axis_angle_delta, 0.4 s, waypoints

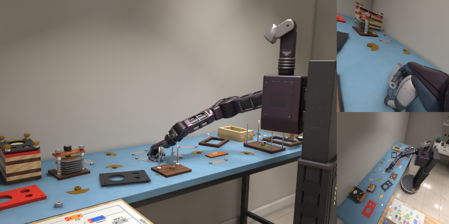R 574 199 -1, -5 34 -94, 96 28 5, 7, tips 15 24 91, 15 51 92, 5 37 62, -8 34 56, -18 33 50. Base. Camera -372 1250 455, 63 -76 -15, -77 -64 1

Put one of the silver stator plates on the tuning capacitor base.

position: 0.0 0.0 0.0; gripper: 0.2; thumb: 0.0 0.4 -0.2; index: 0.1 -0.5 -0.2; middle: 0.0 0.0 -0.2; ring: 0.0 0.0 -0.2; little: 0.1 0.1 -0.1
base: 0.0 0.0 0.0
